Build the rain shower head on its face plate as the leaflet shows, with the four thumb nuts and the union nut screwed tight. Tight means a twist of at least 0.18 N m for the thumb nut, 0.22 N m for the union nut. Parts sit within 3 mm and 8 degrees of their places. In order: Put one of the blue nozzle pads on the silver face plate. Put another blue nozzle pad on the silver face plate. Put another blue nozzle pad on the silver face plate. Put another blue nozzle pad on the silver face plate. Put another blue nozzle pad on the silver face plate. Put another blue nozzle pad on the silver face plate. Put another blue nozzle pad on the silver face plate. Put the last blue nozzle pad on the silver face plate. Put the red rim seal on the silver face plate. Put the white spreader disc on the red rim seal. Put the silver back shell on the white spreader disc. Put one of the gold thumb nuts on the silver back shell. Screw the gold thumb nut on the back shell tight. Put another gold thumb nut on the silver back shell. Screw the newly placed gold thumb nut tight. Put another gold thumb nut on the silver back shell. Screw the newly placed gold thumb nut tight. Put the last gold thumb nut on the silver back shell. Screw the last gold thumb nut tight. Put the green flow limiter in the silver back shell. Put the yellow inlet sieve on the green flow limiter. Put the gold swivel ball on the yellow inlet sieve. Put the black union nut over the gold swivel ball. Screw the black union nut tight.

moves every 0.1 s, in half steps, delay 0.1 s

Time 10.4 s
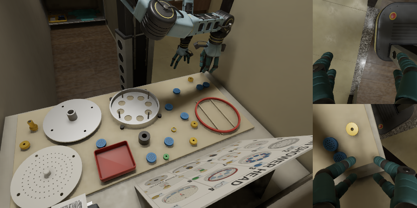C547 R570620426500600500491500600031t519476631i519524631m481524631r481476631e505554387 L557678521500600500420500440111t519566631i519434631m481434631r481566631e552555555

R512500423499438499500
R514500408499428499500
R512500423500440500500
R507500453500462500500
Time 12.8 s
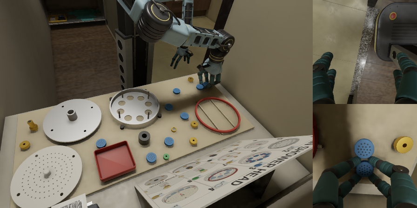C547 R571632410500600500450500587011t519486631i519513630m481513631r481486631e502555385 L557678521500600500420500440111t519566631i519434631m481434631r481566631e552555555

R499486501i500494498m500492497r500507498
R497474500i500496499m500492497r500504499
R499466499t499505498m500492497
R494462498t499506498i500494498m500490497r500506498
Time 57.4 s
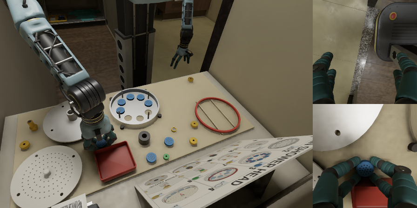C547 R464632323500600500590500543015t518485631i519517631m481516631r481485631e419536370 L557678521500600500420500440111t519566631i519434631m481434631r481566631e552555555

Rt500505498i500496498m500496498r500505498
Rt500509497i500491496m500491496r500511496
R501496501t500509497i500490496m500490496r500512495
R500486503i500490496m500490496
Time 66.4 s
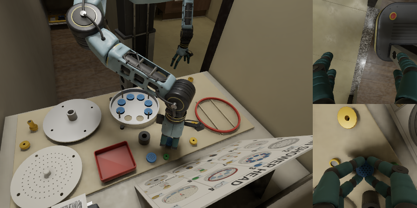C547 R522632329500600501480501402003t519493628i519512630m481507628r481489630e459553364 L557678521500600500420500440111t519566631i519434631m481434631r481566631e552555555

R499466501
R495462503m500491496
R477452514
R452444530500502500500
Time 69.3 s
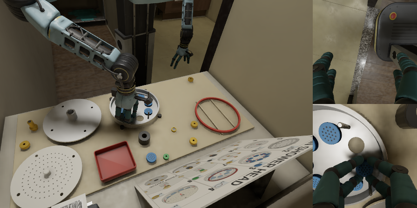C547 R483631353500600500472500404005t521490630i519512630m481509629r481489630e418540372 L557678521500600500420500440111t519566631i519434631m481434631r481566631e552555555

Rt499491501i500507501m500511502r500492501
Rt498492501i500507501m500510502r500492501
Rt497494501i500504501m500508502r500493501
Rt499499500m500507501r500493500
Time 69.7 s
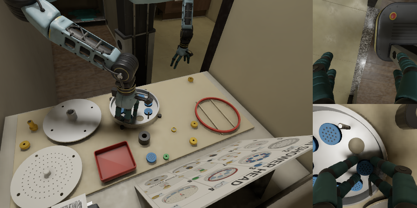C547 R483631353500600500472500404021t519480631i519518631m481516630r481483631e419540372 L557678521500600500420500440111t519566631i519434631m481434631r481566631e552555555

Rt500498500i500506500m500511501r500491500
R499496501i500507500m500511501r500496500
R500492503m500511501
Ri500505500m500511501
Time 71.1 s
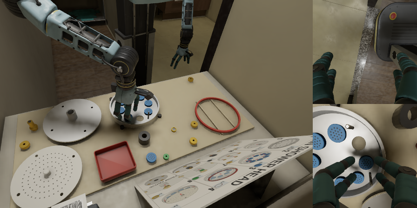C547 R483624354500600500472500404034t519475631i519525631m481531632r481475631e417538373 L557678521500600500420500440111t519566631i519434631m481434631r481566631e552555555

R526460453500476500500m500493499
R541480421500462500500m500493499
R555492396500450500500e565530466
R564500377500440500500e586534461
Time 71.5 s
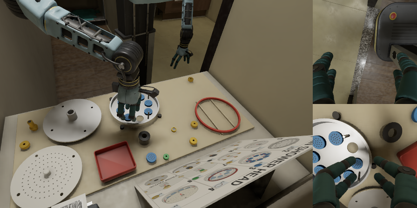C547 R488618344500600500487501401031t519476631i519524631m481525631r481476631e419538371 L557678521500600500420500440111t519566631i519434631m481434631r481566631e552555555

R567504370497436500500
R564506377497438500500
R556506392497446500500
R543506418497458500500
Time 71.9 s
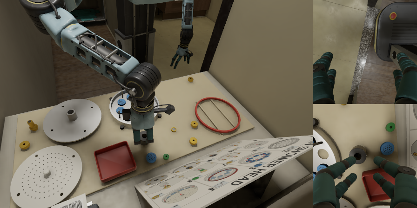C547 R499619323500600502523502403031t519477631i519523631m481524631r481476631e436544364 L557678520500600500420500440111t519566631i519434631m481434631r481566631e552555555

R531506442496470499500
R516504466
hold
R500500497497498500500
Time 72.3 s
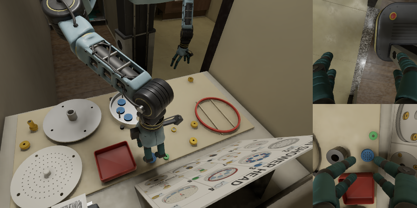C547 R504620313500600501539501408031t519477631i519523631m481524631r481476631e448546362 L557678520500600500420500440111t519566631i519434631m481434631r481566631e552555555

hold
hold
R509522502
R517542502
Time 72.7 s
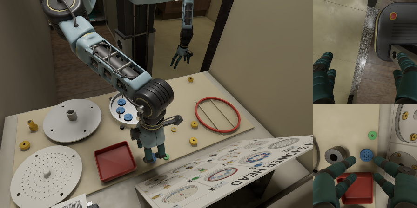C547 R504620312500600500540500408031t519477631i519523631m481524631r481476631e449546362 L557678520500600500420500440111t519566631i519434631m481434631r481566631e552555555

R517554502
R511550502
R504538501
R500526503t500506500i500494500m500494500r500506500
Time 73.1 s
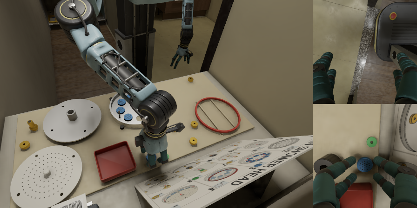C547 R507629312500600501540501408031t519477631i519523631m481524631r481476631e454549363 L557678520500600500420500440111t519566631i519434631m481434631r481566631e552555555

R499514501t500503500i500498500m500497500r500502500
R499506501t500505498i500493498m500492498r500508498
Rt500505500i500495500m500495500r500505500
hold
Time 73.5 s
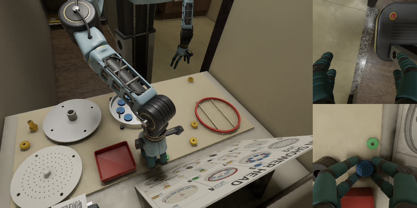C547 R507632313500600500540500408020t519482630i519519630m481518630r481481630e456551363 L557678520500600500420500440111t519566631i519434631m481434631r481566631e552555555

Rt500503501i500497501m500497501r500503501
Rt500504500i500496500m500496500r500504500
Rt500502499i500498499m500497499r500503499
Rt500505498i500493497m500493497r500507497
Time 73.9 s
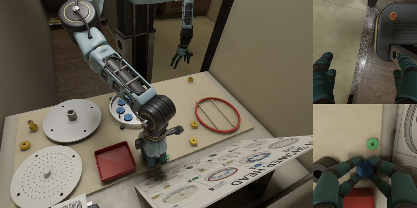C547 R507632313500600500540500408013t519486631i519515631m481515631r481485631e456551363 L557678520500600500420500440111t519566631i519434631m481434631r481566631e552555555

Rt500507497i500489496m500489496r500510496
Rm500490496
R499486501t500506497m500490496
R499474501t499506498i500495499
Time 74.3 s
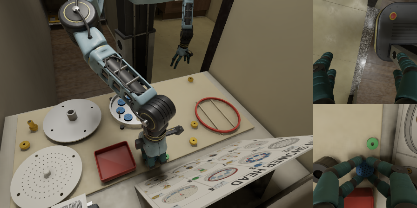C547 R507632313500600500540500408005t519488630i519509629m481512630r481491629e456551363 L557678520500600500420500440111t519566631i519434631m481434631r481566631e552555555

R499466501t499506498i500497499r500503499
R498462506i500498499r500501500
R493452526e460476494
R485444550500502500500
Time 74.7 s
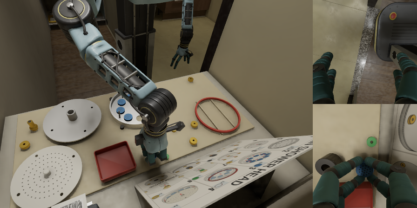C547 R507626313500600500540500408003t519489630i519508629m481511630r481492628e453549363 L557678520500600500420500440111t519566631i519434631m481434631r481566631e552555555

R475452582
R467468607501504501500t499507497i500495498m500489495r500504498
R462480624503504500500t499508496i500493497m500487494r500506497
R460486633503506500500r500507497
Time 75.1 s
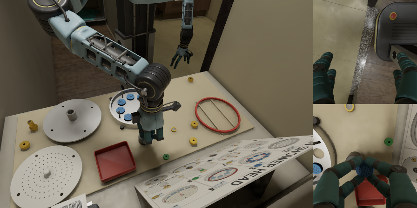C547 R503618327500600499538499408003t519489630i519508629m481511629r481491629e440545363 L557678521500600500420500440111t519566631i519434631m481434631r481566631e552555555

R462492627t499508497m500488495
R466496614503504500500
R473502588
R481508563i500490496r500509496
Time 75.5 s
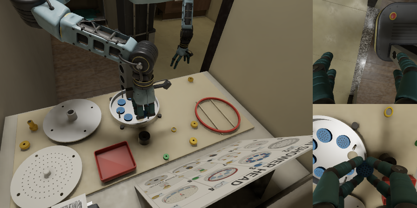C547 R497617348501600499536498407004t520490630i519510629m481511629r481490629e427541367 L557678521500600500420500440111t519566631i519434631m481434631r481566631e552555555

R489528536503502503500
R497546516
R499554504
R500550500
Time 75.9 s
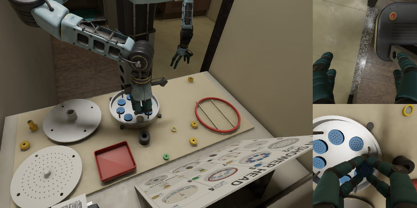C547 R495622354500600500535500406005t520490630i519511630m481510629r481489629e424542369 L557678521500600500420500440111t519566631i519434631m481434631r481566631e552555555

R499536501
R499524501
hold
hold
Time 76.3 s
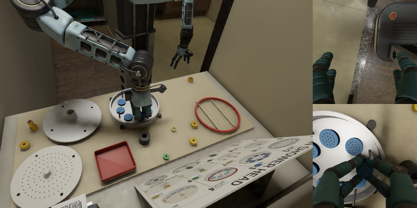C547 R495628354499600500535500406005t520490630i519511630m481510629r481489629e426545369 L557678521500600500420500440111t519566631i519434631m481434631r481566631e552555555

hold
Ri501488495m501489495r501511496
hold
R501500501
R501504501e503496497
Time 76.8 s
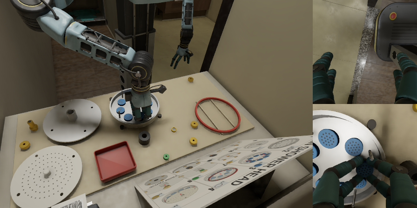C547 R495629354499600500535500406005t520490630i519511630m481510629r481489630e426545369 L557678521500600500420500440111t519566631i519434631m481434631r481566631e552555555

R500508500
R500510500
R500510500t499505498i501491496m501492497r501508497
Rt500502499i500497499m500497499r500503499
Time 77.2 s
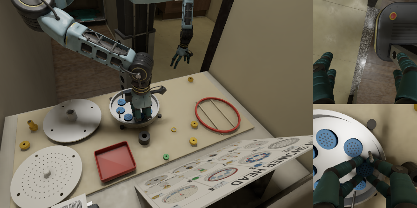C547 R495630353500600500535500406004t520490630i519511630m481510629r481489630e427545369 L557678521500600500420500440111t519566631i519434631m481434631r481566631e552555555

R500506503t500499500i500501500m500501500r500499500
Rt500497500i500503500m500503500r500497500
Rt499495500i500504500m500504500r500495500
Rm500504500r500496500
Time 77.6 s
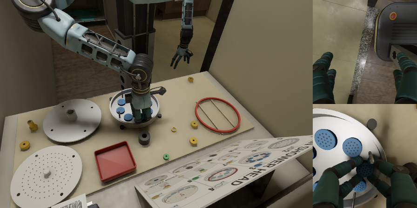C547 R495631354500600500535500406008t520489629i519513630m481513630r481487630e427545369 L557678521500600500420500440111t519566631i519434631m481434631r481566631e552555555

Ri500502500
Rt500497501i500502500r500499500
Rt500492502i500507501m500505500r500495501
R499496504t500489502i500509501m500507500r500494501
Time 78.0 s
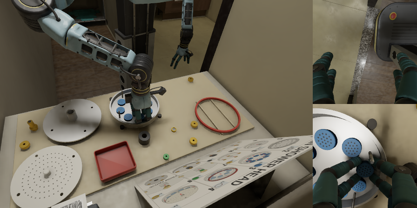C547 R495631354500600500535500406012t519487629i519515630m481516630r481484630e427545369 L557678521500600500420500440111t519566631i519434631m481434631r481566631e552555555

R498492506t500487503i500511502
R500492506t500488502i500510502m500503501
R500494503i500508501
Rt500501500i500507501
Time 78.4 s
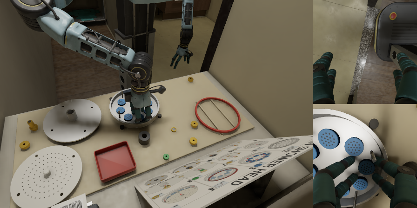C547 R495630354500600500535500406033t519473632i519523631m481522631r481478631e426545369 L557678521500600500420500440111t519566631i519434631m481434631r481566631e552555555

Rt500504499
Rt500505499i500505501
R501498499t500501500i500506501m500502500r500498500
R501488499
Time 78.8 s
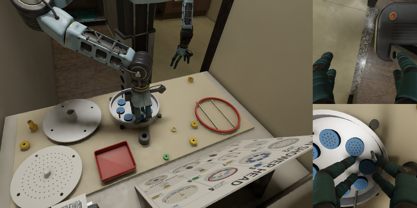C547 R494630355500600500535500406031t519476631i519524631m481522631r481478631e426545369 L557678521500600500420500440111t519566631i519434631m481434631r481566631e552555555

R501474499t500498500i500508500m500503500r500497500
R501452499i500507500
R504440501t500504500i500498500m500497500r500503500
R520444510500502500500t500504499i500493499m500494499r500505499
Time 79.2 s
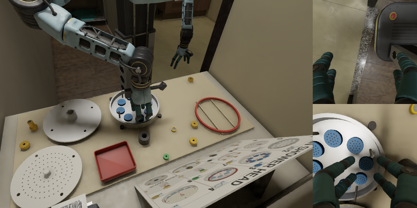C547 R495624354500600500535500406039t519475631i519530631m481525631r481475631e425543369 L557678521500600500420500440111t519566631i519434631m481434631r481566631e552555555

R545460521t500507498i500486497m500488497r500511497
R579480535501504499500t500501500i500495500m500499500r500501500
R605492545501506499500t500501500i500498500m500498500r500502500
R622498552500508500500t500498501i500501501m500504501r500496501e604548480
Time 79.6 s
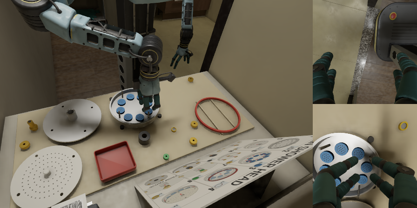C547 R504618358500600500534500406024t519480630i519520630m481518630r481482630e428544367 L557678521500600500420500440111t519566631i519434631m481434631r481566631e552555555

R629500556500510500500r500497501e618546485
R634500557500510500500r500498501
R632502559499508499500
R632504559499508499500
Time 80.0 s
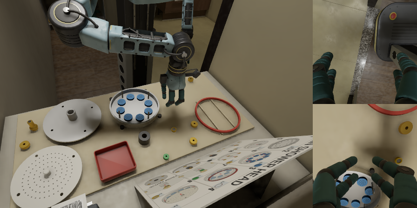C547 R526618367499600501528501404026t519479631i519521631m481520631r481479631e448552365 L557678521500600500420500440111t519566631i519434631m481434631r481566631e552555555

R632504559499508499500
R634506560500510497500
R632506559500508497500e630508543
R622506555500508497500e619498547
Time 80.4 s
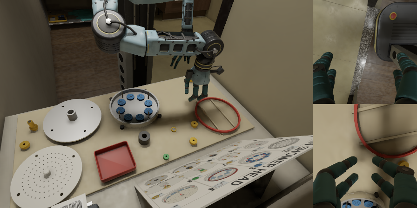C547 R550619377499600500523501403026t519479631i519521631m481521631r481479631e471558368 L557678521500600500420500440111t519566631i519434631m481434631r481566631e552555555

R606504546500506497500
R580504536498506496500
R555504525
R529504512
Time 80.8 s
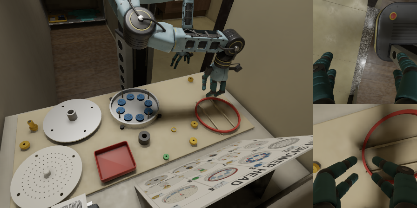C547 R568620385499600500519501402026t519479631i519521631m481521631r481479631e491557377 L557678521500600500420500440111t519566631i519434631m481434631r481566631e552555555

R512502505
hold
hold
R497498500500500500500
hold
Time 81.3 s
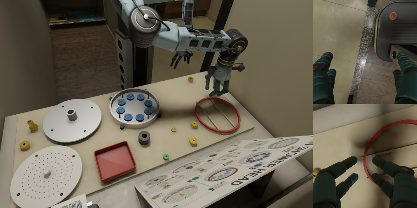C547 R571621386500600500519500402026t519479631i519521631m481521631r481479631e495557379 L557678521500600500420500440111t519566631i519434631m481434631r481566631e552555555

hold
hold
hold
R496500499
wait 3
R488498489500482500500
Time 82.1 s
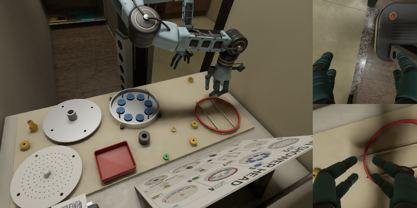C547 R570621386500600500519500402026t519479631i519521631m481521631r481479631e495557379 L557678521500600500420500440111t519566631i519434631m481434631r481566631e552555555

R479498479500462500500
R467498462500436500500
R460498451500416500500
R454498443500402500500
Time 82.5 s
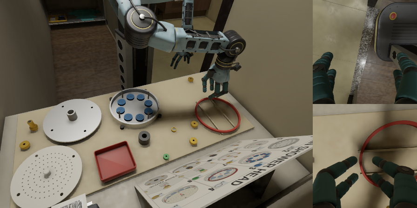C547 R567620382500600500543500410026t519479631i519521631m481521631r481479631e492556377 L557678521500600500420500440111t519566631i519434631m481434631r481566631e552555555

R451498441500394500500e458476460
R450498439500392500500
R450498439499392501500
R453500442499400501500
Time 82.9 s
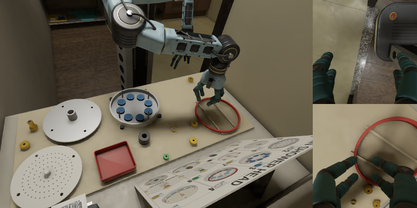C547 R559620371501600500588499452026t519479631i519521631m481521631r481479631e484553370 L557678521500600500420500440111t519566631i519434631m481434631r481566631e552555555

R459500450499410501500
R468500461499430501500
R476498473500450500500
R486498485500472500500
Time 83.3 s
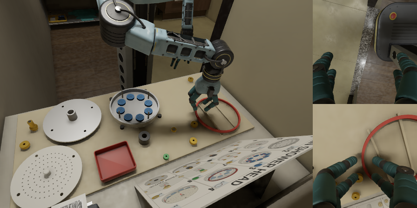C547 R552621363500600499600500501026t519479631i519521631m481521631r481479631e478550366 L557678521500600500420500440111t519566631i519434631m481434631r481566631e552555555

hold
hold
hold
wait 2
R500520500
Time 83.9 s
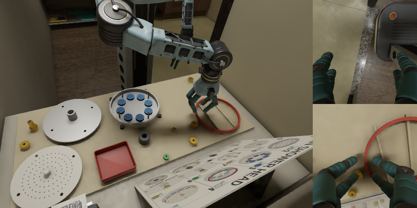C547 R551620362500600500600500510026t519479631i519521631m481521631r481479631e476549365 L557678521500600500420500440111t519566631i519434631m481434631r481566631e552555555

R503540500
R504550501
R501546501t500505500i500496500m500496500r500505500
R499536501
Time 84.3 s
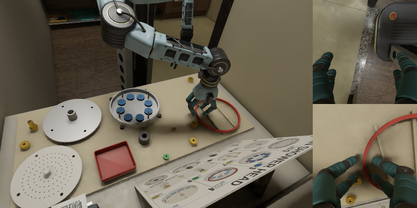C547 R552627361500600500600500510026t519479631i519521631m481521631r481479631e478551367 L557678521500600500420500440111t519566631i519434631m481434631r481566631e552555555

R499524501500500500500t500505500i500496500r500505500
R499514501t500505500i500496500m500496500r500505500
Rt500505500i500496500m500496500r500505500
Rt500505500i500496500r500505500
